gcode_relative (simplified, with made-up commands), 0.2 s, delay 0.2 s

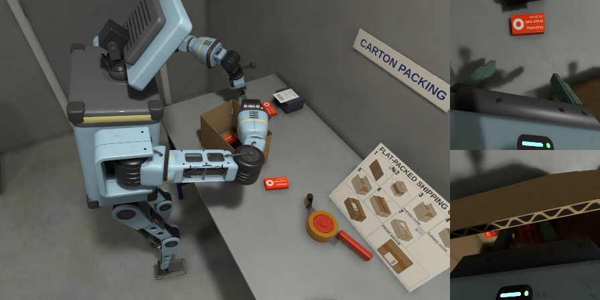R 461 -18 94, 0 0 -100, 34 -94 0, 49. L 556 273 125, 39 -6 -92, -22 -97 -3, 110. Base. Camera 100 -817 1066, 20 62 -76, 96 -29 2

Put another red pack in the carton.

T1 G91 G1 X0.3 Y0.5 Z-7.6 A0.0 B0.0 C0.0 S60.9
T2 G91 G1 X29.8 Y-6.1 Z-17.4 A-1.1 B-2.0 C5.5 S110.0
